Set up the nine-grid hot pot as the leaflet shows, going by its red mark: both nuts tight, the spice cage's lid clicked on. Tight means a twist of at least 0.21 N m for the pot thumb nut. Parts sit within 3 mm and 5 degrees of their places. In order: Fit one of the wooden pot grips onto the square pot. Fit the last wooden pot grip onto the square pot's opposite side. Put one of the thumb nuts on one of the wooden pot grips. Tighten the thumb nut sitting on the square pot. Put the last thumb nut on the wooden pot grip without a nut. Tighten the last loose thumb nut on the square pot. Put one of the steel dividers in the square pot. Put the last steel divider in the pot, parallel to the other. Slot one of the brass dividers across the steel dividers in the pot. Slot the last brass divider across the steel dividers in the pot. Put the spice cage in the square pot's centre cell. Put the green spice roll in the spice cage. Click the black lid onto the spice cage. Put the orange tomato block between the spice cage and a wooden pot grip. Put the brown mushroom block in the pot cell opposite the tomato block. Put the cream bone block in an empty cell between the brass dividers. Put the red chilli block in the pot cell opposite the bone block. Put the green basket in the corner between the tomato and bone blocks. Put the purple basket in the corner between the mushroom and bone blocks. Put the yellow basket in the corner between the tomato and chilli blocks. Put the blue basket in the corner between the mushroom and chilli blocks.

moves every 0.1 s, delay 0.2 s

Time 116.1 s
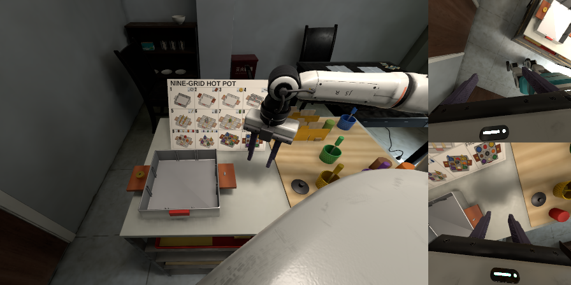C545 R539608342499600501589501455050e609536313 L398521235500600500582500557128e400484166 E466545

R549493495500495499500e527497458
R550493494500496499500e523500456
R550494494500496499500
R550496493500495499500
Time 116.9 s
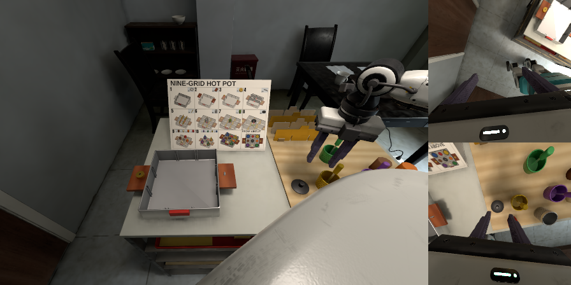C545 R581604337499600500595501468050e626534279 L398521235500600500582500557128e400484166 E466545

R551500490500495499500e501503469
R550500488500495499500e500502470
R550500487500495499500
R550501487500495499500
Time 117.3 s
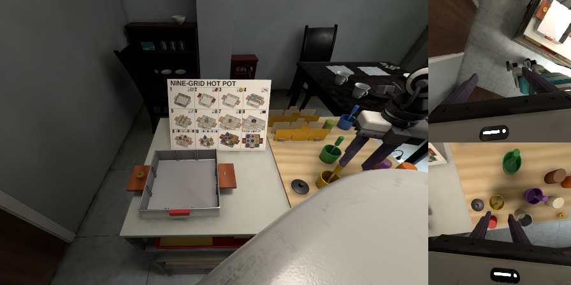C545 R607604332500600500597500476050e627534259 L398522235500600500582500557128e400484166 E466545

R549501487500496499500
R548501487500496499500e498503487
R548501486500495500500
R547501485500495500500
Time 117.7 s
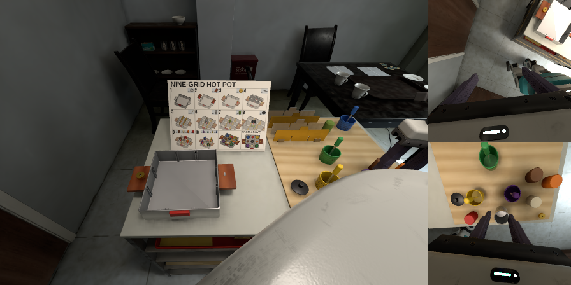C545 R626604327500600500598500481050e627533252 L398522235500600500582500557128e400484166 E466545

R547501484500496499500
R547501483500496499500e499501496
R547502483500495499500e500505499
R543506485500496499500
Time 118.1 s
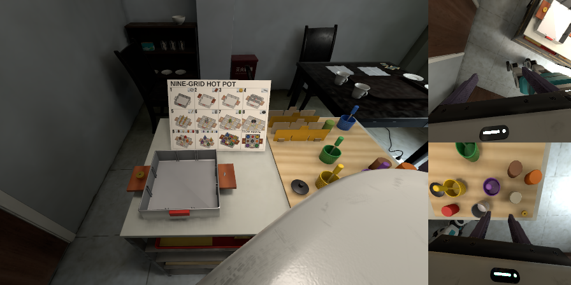C545 R650604319499600500599501489050e626534248 L398521235500600500582500557128e400484166 E466545

R537513487500497499500
R530522489500497499500
R524529491500497499500
R521531492
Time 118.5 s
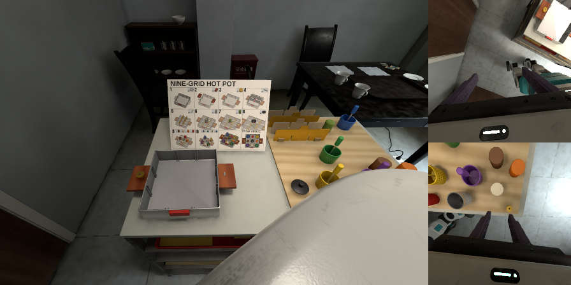C545 R667610312499600500600501495050e626537250 L398521235500600500582500557128e400484166 E466545

R519529493500498499500
R513522495
R508514497e500511504
R504506498
